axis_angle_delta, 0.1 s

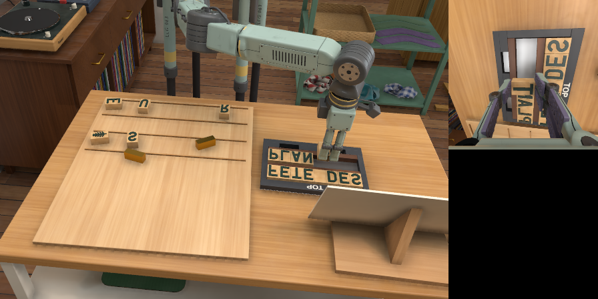R 589 506 73, -14 -4 -99, 97 21 -14, 44. Base. Camera 1446 512 728, -73 -23 -64, -33 94 3

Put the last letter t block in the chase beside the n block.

position: 0.1 -0.1 -0.6; rotation: 0.64 0.01 0.77 0.2; gripper: 3.8
